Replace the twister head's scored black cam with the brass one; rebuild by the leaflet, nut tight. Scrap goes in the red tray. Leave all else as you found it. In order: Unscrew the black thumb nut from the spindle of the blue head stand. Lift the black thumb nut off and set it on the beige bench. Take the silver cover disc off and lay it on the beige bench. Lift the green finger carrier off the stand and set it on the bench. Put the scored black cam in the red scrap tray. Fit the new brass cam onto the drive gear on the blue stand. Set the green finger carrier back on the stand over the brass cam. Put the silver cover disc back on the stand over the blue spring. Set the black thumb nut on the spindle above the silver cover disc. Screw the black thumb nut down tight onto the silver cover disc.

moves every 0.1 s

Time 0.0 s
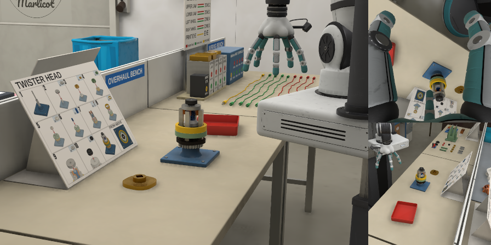C514 R572555663500600500433500426158t500410647i585472647m553573647r447573647l415472647e595442577

R501499500
R500496499500504500500t500504500i496501500m498497500r502497500l504501500
R500491499500510500500t500507500i493502500m496494500r504494500l507502500
R497484498500521500500t500510500i491503500m494492500r506492500l509503500
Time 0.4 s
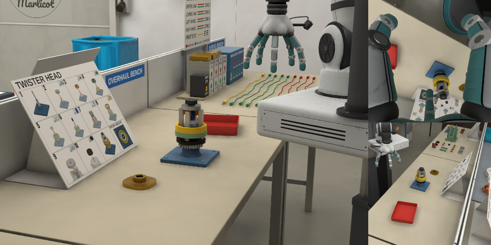C514 R572553662500600500428500431156t500414647i581473647m550569647r450569647l419473647e595442576

R493478497500533500500t500510500i491503500m494492500r506492500l509503500
R487476495500541500500t500509500i490503500m494492500r506492500l510503500
R482478493500544500500t500506500i490503500m494492500r506492500l510503500
R478482491500545501500t500505500i490504500m494491500r506491500l510504500
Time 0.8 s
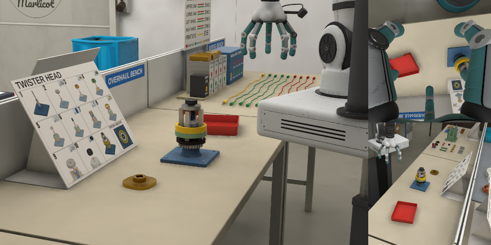C514 R565542660500600500400500490129t500427647i568478647m542558647r458558647l432478647e596441571

R476486490500545501500t500505500i490504500m494491500r506491500l510504500
R474489490500544500500t500506500i490504500m494491500r506491500l510504500
R472491489500543500500t500507500i489503500m493491500r507491500l511503500
R470494488499542501500t500508500i489503500m493491500r507491500l511503500
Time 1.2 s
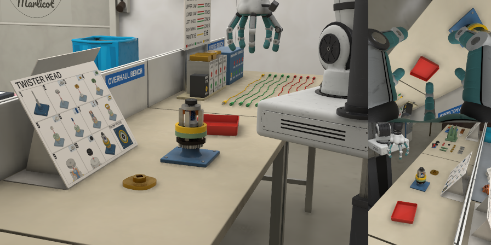C514 R553538655501600501416500554106t500434647i556482647m534547647r466547647l444482647e596441569

R469496488499542501500t500509500i489503500m493491500r507491500l511503500
R468497488500542501500t500509500i489504500m493491500r507491500l511504500
R467498487500542501500t500509500i489504500m493491500r507491500l511504500
R467501487500542501500t500509500i489504500m493490500r507490500l511504500
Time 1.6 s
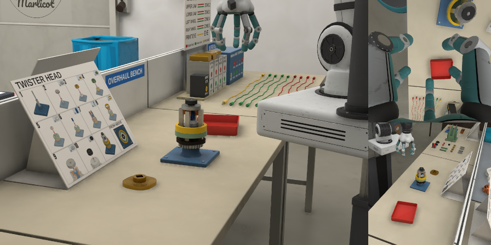C514 R538537649500600500465500594081t500446647i543486647m526537647r474537647l457486647e594441570

R468503488500542501500t500509500i489503500m493490500r507490500l511504500
R470504489500543501500t500510500i494502500m497495500r503495500l506502500
R472507489499543501500t500511500i495501500m497496500r503496500l505501500
R474509489499544501500t500511499
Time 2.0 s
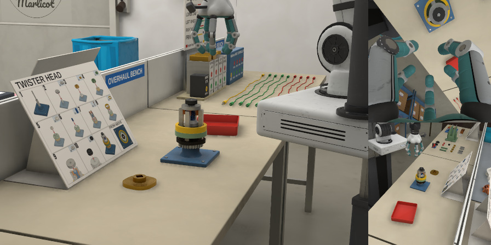C514 R525540644500600500529500596060t500458647i534489647m521529647r479529647l466489647e590442573

R476512490500545501500t500504499i493502498m496494498r504494498l506502498
R478515491500545500500t500501500i499500500m500499500r500499500l501500500
R480518492500546500500t500503500i501500500l499500500
R482521493500547501500t500507498i494502497m496494497r504494497l507502497
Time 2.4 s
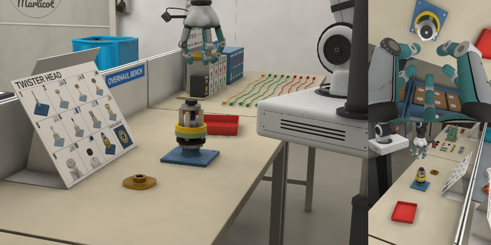C514 R515547640501600500583499555054t500463647i532489647m520527647r480527647l468489647e584443577

R485526494500548501500t500501500i501500500m500501500r500501500l499500500
R489530494500550501500t500500501i501500500m500501500r500501500l499500500
R492532496500549501500t500499501i504499501m503504501r497504501l495499501
R495533497500545500500
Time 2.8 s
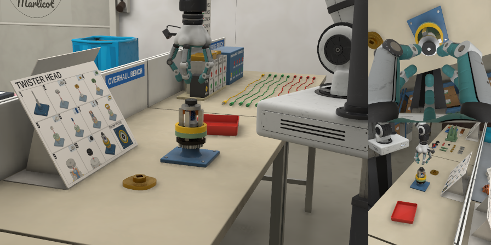C514 R509561638500600499599500485053t500464647i532490646m520527646r480527646l468490646e577445581

R498530498501536500500
R500524499501522501500
R502517500500511501500
R502513500
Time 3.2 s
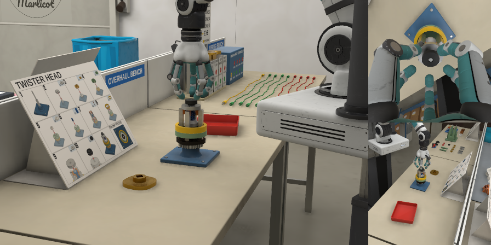C514 R509571637500600500590500456054t500465647i533489646m521528646r479528646l466489646e572448585

R501509500
R501504500
hold
R502499500
hold
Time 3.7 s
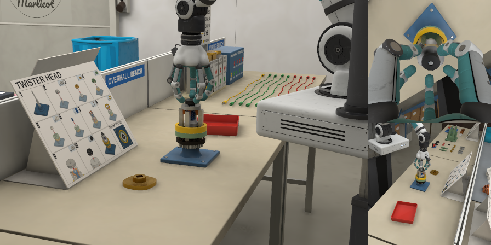C514 R509573637500600500590500456054t500465647i533489646m521528646r479528646l466489646e571448586

hold
hold
R502498500
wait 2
R502499500
hold
Rt500501500m499500500r501500500
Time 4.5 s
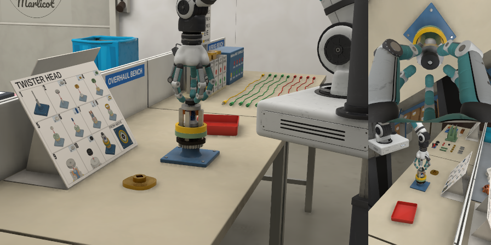C514 R509573637500600500590500457054t500465647i533489646m521528646r479528646l466489646e572448586

R502501500t500505500i497501500m497497500r503497500l504501500
R502503500
R502504501500499500500t500505500i496501500m498497500r502497500
R501504501t500505500i496501500m498496500r502497500l504501500
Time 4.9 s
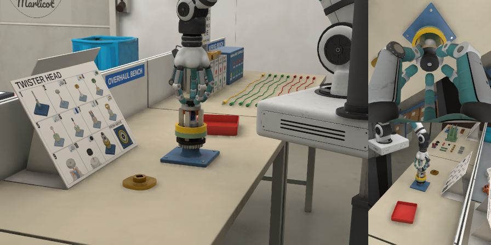C514 R509575638500600500590500457045t500470647i530490646m518525646r482525646l470490646e571449586

Rt500505500m498497500r502497500l504501500
R501500500500499500500t500505500i496501500m498497500r502497500
R502499500t500505500i496501500m497497500r502496500l504501500
R502499500500497500500t500505500i496501500m497497500r502497500l504501500
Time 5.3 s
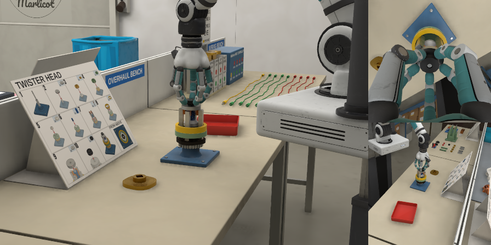C514 R509575638500600500591500459035t500476647i525491646m515522646r484521646l474492646e571449587

R502499500500480500500t500501500i496502500m497497500r503497500
R502499499500460500500t500500499i496502500m498496500r503496500l504501500
R502499499500450500500i496502500m499498500l504501500
R501499500500449500500i498500500m501500500r503496500l499500500
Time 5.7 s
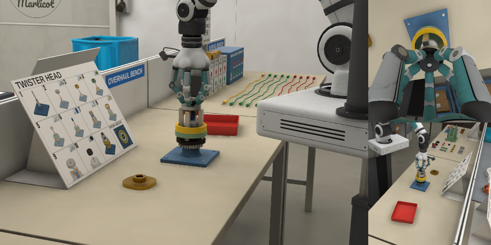C514 R509575638500600500599500517032t500476647i523494647m514520647r486518647l477491647e571449586

R501499500500449500500t500508497i489502495m494491495r507492495l510505495
R501500500500448501500t500519490i474506484m484478484r516479484l525510484
R501500500500448501500t500528482i462510470m477468471r523469470l537514471
R501499500500448500500t500528481i461510468m477468469r524468468l538514469
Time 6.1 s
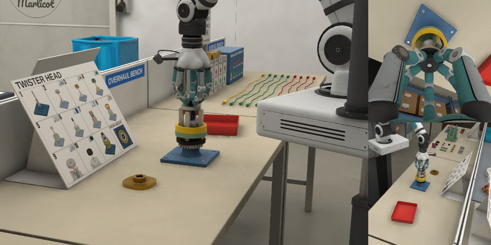C514 R509575638500600500566500575027t500478646i521495646m513517646r487517646l479492646e571449586

R501498500500448500500i462509469m477469470r524469469l537514470
R501498500500448500500i462508470m477469471
R502498500500448500500r525470469
R502498500500448500500i462507470
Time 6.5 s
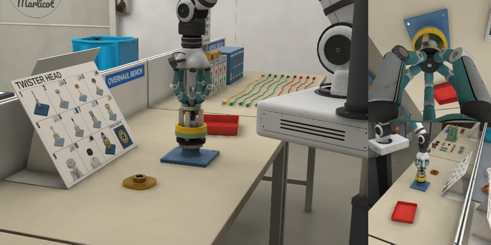C514 R509575638500600500493500600027t500479645i521496645m512517645r486516646l479492645e571449586

R502498500500449500500
R502498500500449500500
R501498500500448500500
R501498500500448500500
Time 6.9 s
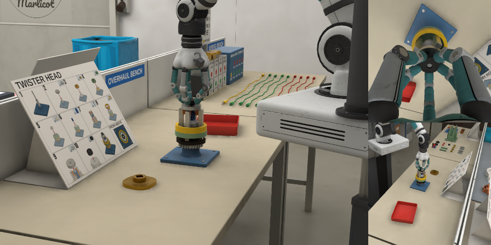C514 R509575638500600500424500566027t500479645i521496645m512517645r487516646l479492645e571449586

R502499500500448500500
R502499500500448500500t500527482i461506470r525470469
R502499500500449500500
R502499500500449500500
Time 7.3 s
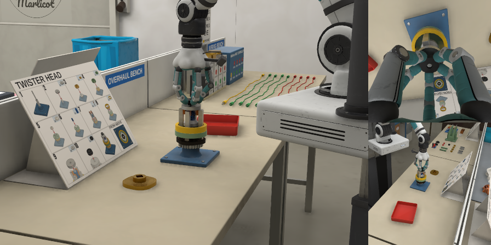C514 R509575638500600500401500484027t500479645i521495645m513517645r487517646l479492645e571449586

R502499500500448500500
R502499500500448500500
R501499500500448500500
R501499500500448500500
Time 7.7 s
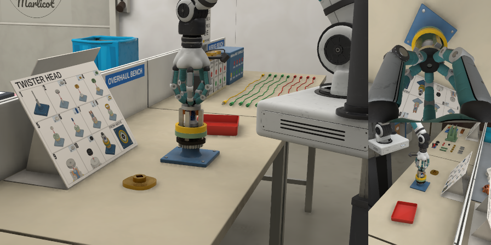C514 R509575638500600500435500424027t500479645i521495645m513517645r487517646l479492645e571449587

R501499500500448500500i461505469m476470471r526471469
R501499501500449500500
R501499501500449500500
R502499500500448500500
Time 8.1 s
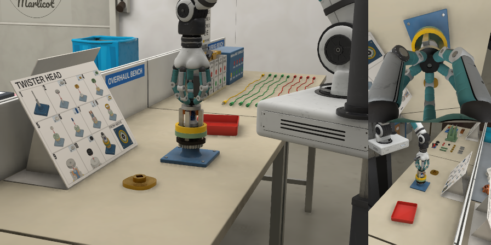C514 R509575638500600500517500401027t500479645i521495645m513517645r487517646l479492645e570449587

R502499500500448501500
R501499500500460501500
R501499500500481500500
hold
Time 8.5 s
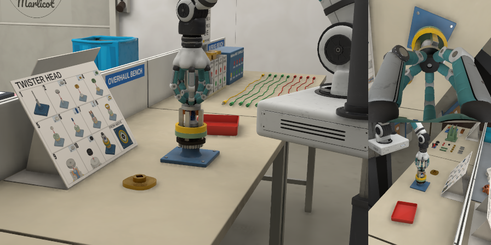C514 R509575638500600500559500419027t500479645i521495645m513517645r488517646l479492645e571449587

hold
Rt500521488i469507479m480477480r521476478l530510479
Rt500507497i488501495m492491495r508491495l511504495
Rt500499500i499500500m500500501r500500501l500500501
R501499500500504500500i500499500m500500499r500501500l499500500
R501500500500523500500t500500499i500500499m500500499r500500499
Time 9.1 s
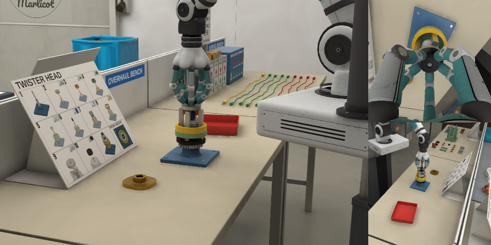C514 R509575638500600500557500418031t500476646i523494646m515519647r486519647l477492647e571449586

R502500500500542500500t500500499i500500499m500500499r500500499l500500499
R502499500500550500500t500498499i502499499m500502499r498501499l498499499
R502499500500552500500
R501499500501552500500t500498500
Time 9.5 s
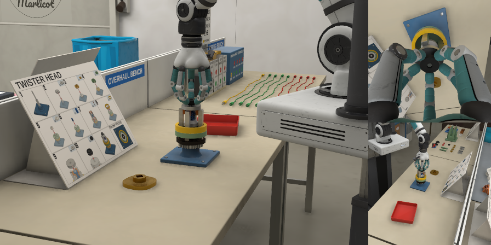C514 R509575638500600500491500400035t500475645i524494645m515520645r485520646l476492645e571449587

R501499500501552500500
R501499500500552501500t500500501
R502499500500551501500r499501500
R502499500500551500500m501501501l500500501
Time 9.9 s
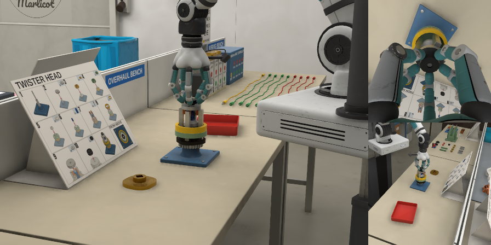C514 R509575638500600500429500429036t500474646i525493645m515521645r485520646l475491645e571449586

R501499500500552500500t500499500i501499501r499502501
R501500500500552500500l499500501
R501500500500552500500t500498501m501501501
R501499500500552501500i501499500
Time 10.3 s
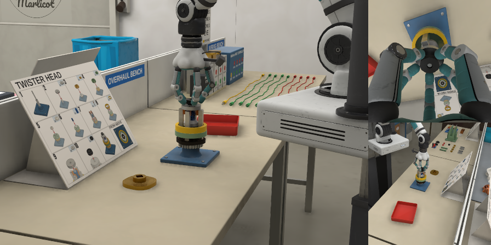C514 R509575638500600500400500500038t500473646i526492646m516522646r484522646l474491646e571449586

R502499500500551501500i501499500l499500500
R502499500500551500500m500501500
R501499500500552500500r500501500
R501499500500552501500
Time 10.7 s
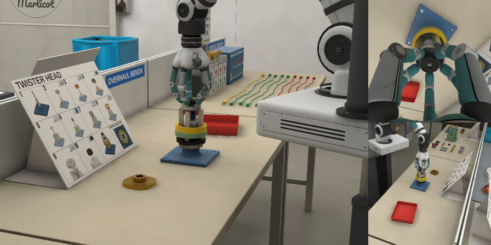C514 R509575638500600501437500577040t500472647i527491646m516523647r484522647l473491646e571449586

R502499500500552501500
R502499500500552500500
R501499500500551500500
R501499500500551501500
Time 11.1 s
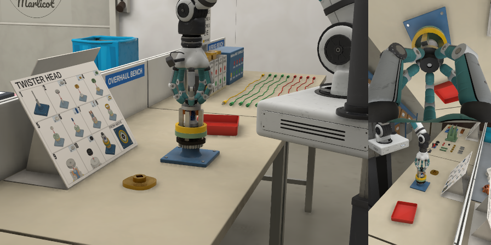C514 R509575638500600500510500600040t500472647i527491646m516523647r484523647l473491646e571449586

R502499500500552501500
R502499500500552500500
R501499500500552500500
R501499500500552501500
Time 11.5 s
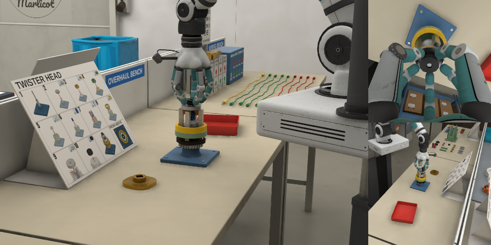C514 R509575638500600500578500563040t500472647i527491646m516523647r484523647l473491646e571449586

R502499500500551501500
R502499500500551500500
R501500500500552500500
R501500500500552500500
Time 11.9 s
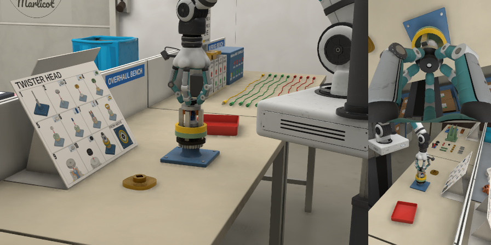C514 R509575638500600500599500489040t500472647i527491646m516523647r484523647l473491646e571449586

R501499499500538500500
R501499499500517500500
R502499500
hold
